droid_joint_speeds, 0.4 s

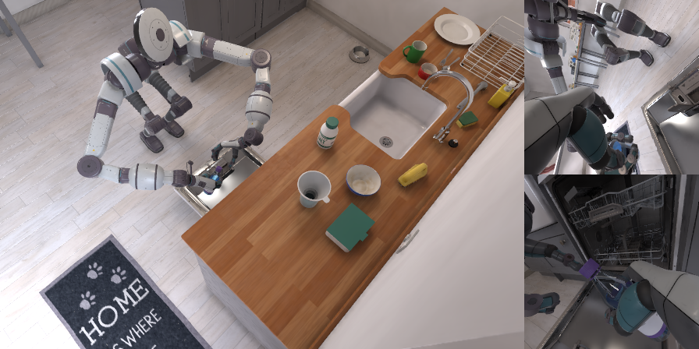R joints 94 57 -70 106 78 -28 48, 770 -108 272, -17 72 -67, 98 15 -9, 6, tips 22 43 149, 30 76 151, 6 64 150. L joints 136 33 -107 89 -32 64 35, 757 -36 364, 13 -63 -77, 96 27 -5, 72, tips 21 -12 153, 30 -104 155, 6 -104 155. Torso joints 80. Base. Camera 1587 -725 2147, -30 38 -87, 72 69 5

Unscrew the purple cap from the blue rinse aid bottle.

[0.00, 0.00, 0.00, -0.01, 0.00, 0.00, 0.00, 1.00, 0.000, 0.000, 0.000, 0.000, 0.000, 0.000, 0.000, 0.000, 0.000, 0.27, -0.41, 0.00, -0.30, -0.34, 0.71, -0.48, 0.40, 0.000, 0.000, 0.000, 0.000, 0.000, 0.000, 0.000, 0.000, 0.000, 0.003, 0.000, 0.000, 0.000]
